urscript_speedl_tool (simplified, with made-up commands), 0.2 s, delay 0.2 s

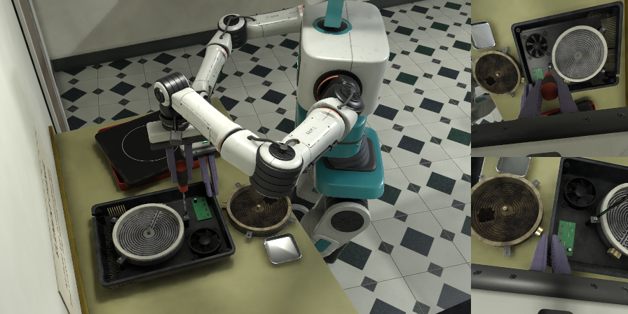R -63 979 923, 17 87 -47, -95 0 -33, 9. L -132 824 831, 0 100 0, -96 0 -27, 27. Base. Camera 1035, 0 68 74, 100 0 0

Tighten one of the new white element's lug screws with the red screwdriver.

right: speedl(in_tool([0.000, 0.000, 0.000, 0.00, 0.00, 0.00]), a=5)
right: rq_move(243)
left: speedl(in_tool([0.003, 0.005, 0.017, 0.00, 0.00, 0.00]), a=5)
left: rq_move(255)
set_base([0.000, 0.000, 0.00])
